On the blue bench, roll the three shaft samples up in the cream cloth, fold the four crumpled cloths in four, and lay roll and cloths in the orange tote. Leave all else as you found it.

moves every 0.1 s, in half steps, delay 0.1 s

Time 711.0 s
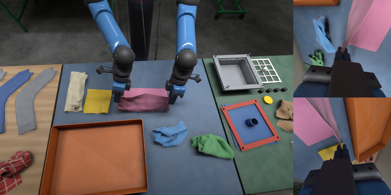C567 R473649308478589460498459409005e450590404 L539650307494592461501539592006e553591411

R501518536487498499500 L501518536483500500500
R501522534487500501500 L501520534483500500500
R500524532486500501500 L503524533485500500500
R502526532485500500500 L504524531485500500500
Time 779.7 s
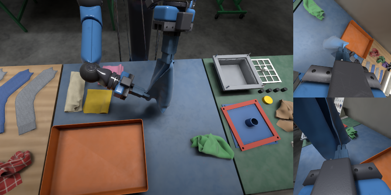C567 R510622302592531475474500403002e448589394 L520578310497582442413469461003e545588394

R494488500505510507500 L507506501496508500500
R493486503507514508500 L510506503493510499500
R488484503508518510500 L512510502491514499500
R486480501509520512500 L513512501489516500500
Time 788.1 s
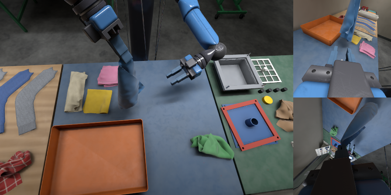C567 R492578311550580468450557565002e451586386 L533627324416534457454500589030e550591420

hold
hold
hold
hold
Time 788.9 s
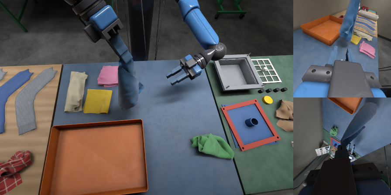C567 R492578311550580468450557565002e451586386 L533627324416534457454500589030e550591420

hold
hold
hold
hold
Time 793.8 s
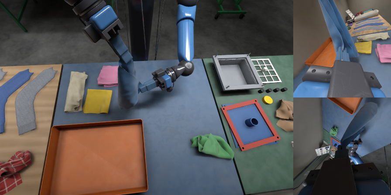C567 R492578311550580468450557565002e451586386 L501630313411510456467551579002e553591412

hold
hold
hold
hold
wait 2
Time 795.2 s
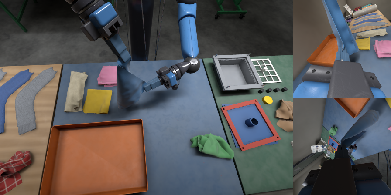C567 R490578311549580466436560548002e450587388 L506627313412520457473552581002e553591414

R496500501485482510500 L522488500504502490500
R496500501484482509500 L522488500504504490500
R494500502486482508500 L520488501504504490500
R494500502487482510500 L522486500503502490500
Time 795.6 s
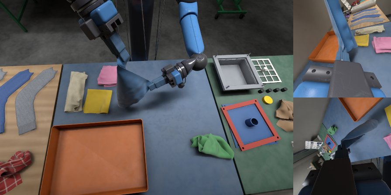C567 R489578312549579463428560534002e450587389 L511625313413527460478551583002e553591414

R496500501485482510500 L520486501502502488500
R496500501485482510500 L520488501504502488500
R496500501484482509500 L522486500504502490500
R496502501486482508500 L522486500504502490500
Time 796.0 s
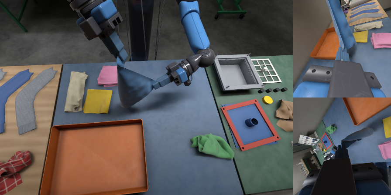C567 R488579312548579461420557517002e450588391 L515622313415535461483551584002e553591414

R496502501487482510500 L520484501504504490500
R496502501485482510500 L520484501503504490500
R497502503484482509500 L520486501503502490500
R497504503484482509500 L518486501504502488500
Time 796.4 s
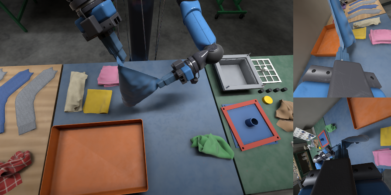C567 R487579312548578459415552499002e449588393 L520619313417543464489550586002e553591413

R497504503485482510500 L519486503504502488500
R497504503487482510500 L520486503504502490500
R497504503487482510500 L520486503504502490500
R497504503485482510500 L519486503504502490500
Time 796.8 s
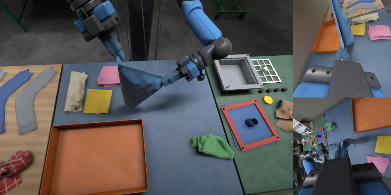C567 R487580313548577458413545482002e449589396 L524616314421551466494548588002e553591412

R498504505487482512500 L516486502501500491500
R498506505491484514500 L514488503499498492500
R498506505491484516500 L510488504499498492500
R500504506492484518500 L510490504499498492500
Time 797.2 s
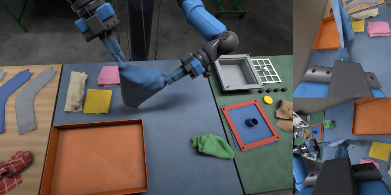C567 R486582314546577457412534467002e448589398 L528613315425556466496548588002e554591411

R500504504492484518500 L512492504499496492500
R500504504492484518500 L512490504499496492500
R499506507492484518500 L510490504499496492500
R499506507491484516500 L513490506499496492500
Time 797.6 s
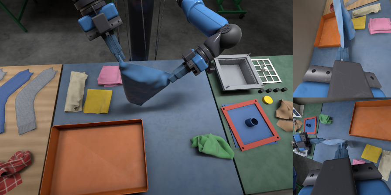C567 R486583315540581457414518453002e449589397 L531611315430561463497549587002e553591413

R499506507493484516500 L511490506499496492500
R499506507492484518500 L511492506499496492500
R500506506492484518500 L511492506499496492500
R500506506492484518500 L511490506499496492500
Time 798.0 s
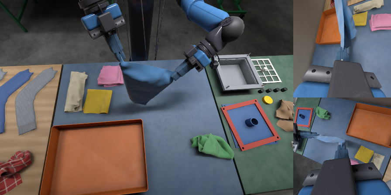C567 R486584316535583457418506443002e450589398 L533609317434564461497550587002e553591415

R499506507492484518500 L511490506499498492500
R499508509491484516500 L512492508499498492500
R500508511491484516500 L512492508499496492500
R499508509492484518500 L510490509496496491500
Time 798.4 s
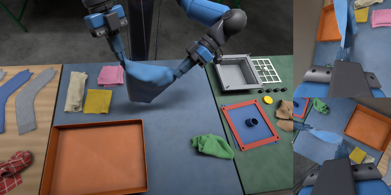C567 R486586318530585456426492434002e450590399 L536608318439568459498551586002e552591416

R499508509492484518500 L510490509497496493500
R500510511492484518500 L510492509499496492500
R502510510491484516500 L510492509499496492500
R502510510493482516500 L510490509499496492500
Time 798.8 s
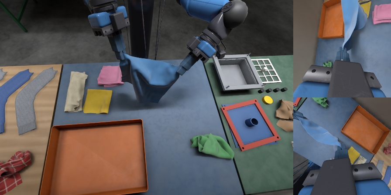C567 R486588320523586454436478426002e450590402 L538606320445571456498552585002e552591419

R500510511492484518500 L510490509499496492500
R500508511492484518500 L511492511499496492500
R501510513492484518500 L511492511499496492500
R501512513491484516500 L511492511499496492500
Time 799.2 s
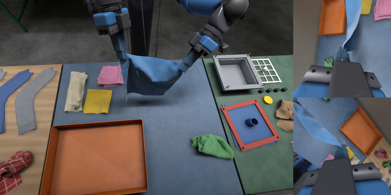C567 R486590322518586452450466420002e449590406 L540604322451574453499553585002e551591421

R501510513491484516500 L509490512499496492500
R501510513492484518500 L509492512499496492500
R501512513492484518500 L509492512498496490500
R503512512491484516500 L509492512498496490500
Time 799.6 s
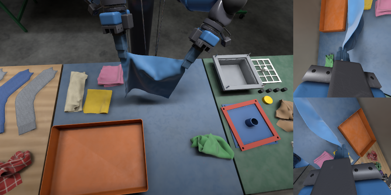C567 R486593325512585449465455418002e448591410 L542602325457576451499554584002e551590424

R503512514491482516500 L511492511499496492500
R503512514492482518500 L509490512497498493500
R501512514492484518500 L508490514497498493500
R501512513493484516500 L508492514499496492500
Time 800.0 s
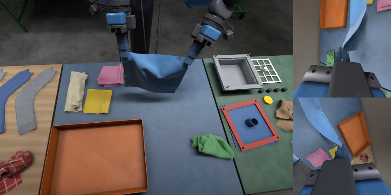C567 R487596328508583445482447417002e445591415 L544600327464578449501555583002e550590427

R503510512493486514500 L508494510500496494500
R502508510494490513500 L506494509500498494500
R500508506497492510500 L505496507500498496500
R501506504498494505500 L504496505499498496500
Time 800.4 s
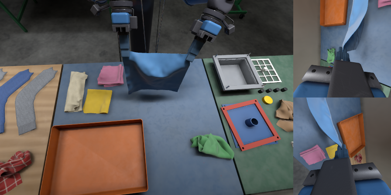C567 R487598330505581442496442419002e442591418 L546599329469579448501556583002e550589429

R501502502497496503500
hold
hold
hold
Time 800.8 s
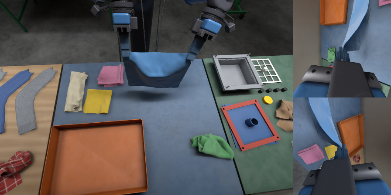C567 R487598331504580441499441419002e441591419 L546598330470579447501556583002e550589430

hold
hold
hold
hold
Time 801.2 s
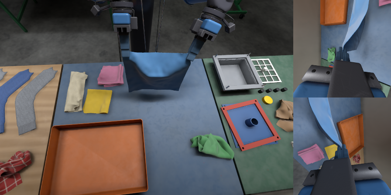C567 R487598331504580441499441419002e441591419 L546598330470579447501556583002e550589430

hold
hold
hold
hold
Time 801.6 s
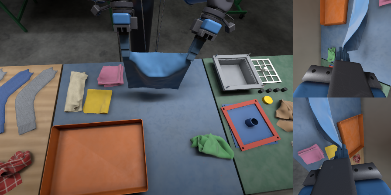C567 R487598331504580441499441419002e441591419 L546598330470579447501556583002e550589430

hold
hold
hold
hold
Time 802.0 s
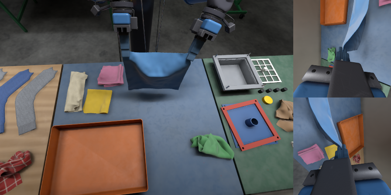C567 R487598331504580441499441419002e441591419 L546598330470579447501556583002e550589430

hold
hold
hold
hold
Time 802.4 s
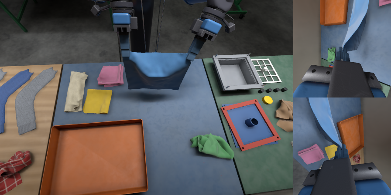C567 R487598331504580441499441419002e441591419 L546598330470579447501556583002e550589430

hold
hold
hold
hold
hold
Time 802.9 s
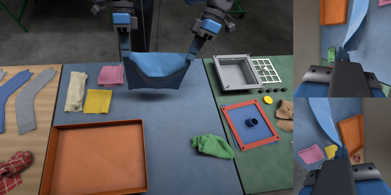C567 R487598331504580441499441419002e441591419 L546598330470579447501556583002e550589430

hold
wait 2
R500504504503500501500 L500504504502500499500
R499510509 L501510508
R497516514503500501500 L503518514504500499500
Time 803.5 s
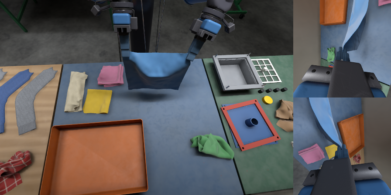C567 R487599332504581442499442419002e441591420 L546599331470580447501555583002e549589431

R497522519505502502500 L504522520506500498500
R494528524507502501500 L503526525508498499500
R496534527509500501500 L506532526510498498500
R497536529511500500500 L505536528510500498500
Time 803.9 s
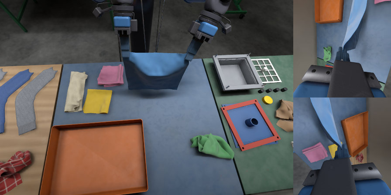C567 R486604336503583445499445417002e439590422 L547604335471582451501551586002e549588434

R495534526513500499500 L504536526511500500500
R496534510513500499500 L504534511511500500500
R500534494511500500500 L501534493511500500500
R500532478509500501500 L500532478511500500500
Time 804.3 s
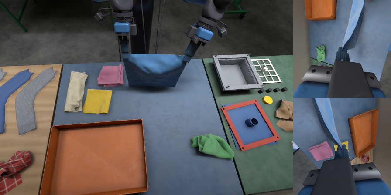C567 R486613339503588453498453412002e437590424 L548613338472586458501544590002e548588436

R501530470509500501500 L501528470508500499500
R500524463509500501500 L501524465508500499500
R499520464506500500500 L499522466506500500500
R499520466504500500500 L499520466506500500500
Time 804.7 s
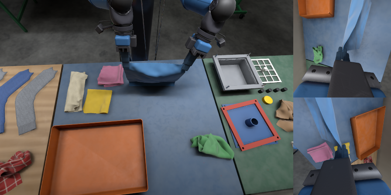C567 R486619332503591459498459409002e442591419 L548619331472589464501538592002e551590427

R499520466504500500500 L499520464506500500500
R499520466506500500500 L499520464506500500500
R499522464506500500500 L499522466504500500500
R499524464504498500500 L501524465504500500500
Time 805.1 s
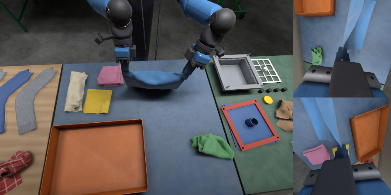C567 R485624324503593463498463407002e446591413 L548624323472590468501534594002e552591418

R499524466504498500500 L501524465504500500500
R500522468504500500500 L499522466506500500500
R500522468 L500522468
R499524466504500499500 L500524468504500499500
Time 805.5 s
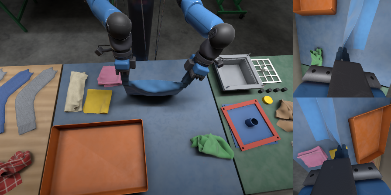C567 R485629316503594466499466406002e449591407 L548629315472592471501530595002e554591410

R499524466504500500500 L500524468506500500500
R499524466504500500500 L499524466506500500500
R499522466504500500500 L499524466504500500500
R500524468 L500524468504500500500
